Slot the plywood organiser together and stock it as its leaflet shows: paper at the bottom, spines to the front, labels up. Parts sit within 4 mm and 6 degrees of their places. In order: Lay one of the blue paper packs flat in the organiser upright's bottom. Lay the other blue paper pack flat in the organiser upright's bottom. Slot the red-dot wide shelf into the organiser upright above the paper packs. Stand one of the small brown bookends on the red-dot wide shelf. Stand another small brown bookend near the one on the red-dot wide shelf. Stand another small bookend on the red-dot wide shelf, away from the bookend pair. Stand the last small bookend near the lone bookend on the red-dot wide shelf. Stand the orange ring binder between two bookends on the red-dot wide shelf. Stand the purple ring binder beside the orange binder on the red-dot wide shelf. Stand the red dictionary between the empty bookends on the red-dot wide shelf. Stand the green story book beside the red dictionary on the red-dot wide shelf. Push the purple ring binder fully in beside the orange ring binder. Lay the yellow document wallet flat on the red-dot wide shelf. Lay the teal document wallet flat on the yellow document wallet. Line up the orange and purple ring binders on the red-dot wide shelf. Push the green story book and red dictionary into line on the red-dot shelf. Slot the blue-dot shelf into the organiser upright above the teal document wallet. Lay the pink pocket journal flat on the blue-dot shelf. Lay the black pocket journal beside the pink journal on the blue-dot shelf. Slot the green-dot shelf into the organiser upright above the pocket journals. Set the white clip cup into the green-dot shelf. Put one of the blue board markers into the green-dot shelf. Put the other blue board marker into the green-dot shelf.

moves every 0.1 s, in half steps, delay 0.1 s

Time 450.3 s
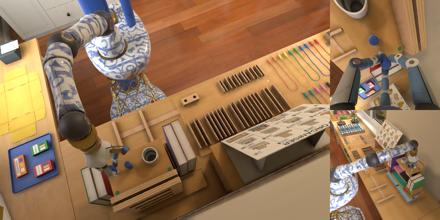C565 R438690281510596475450483415018t500483646i515508646m485509645e403639372

R500510500
R499510502m511492494
R499510502
R500510500
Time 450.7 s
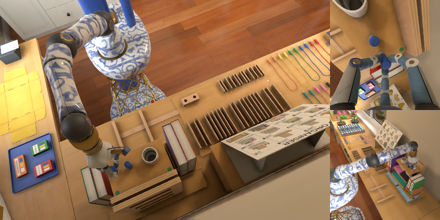C565 R438692281510596475450483415018t500483646i515508646m485509645e402639372

R500512500
R500512500
R500510500
R500510500
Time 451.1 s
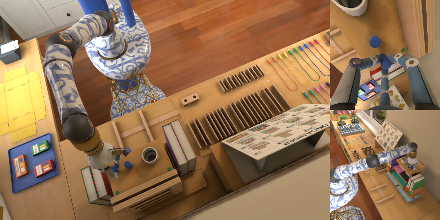C565 R438695281510596475450483415018t500483646i515508646m484509645e401640372

R500510500
R500510500
R500512500
R500512500
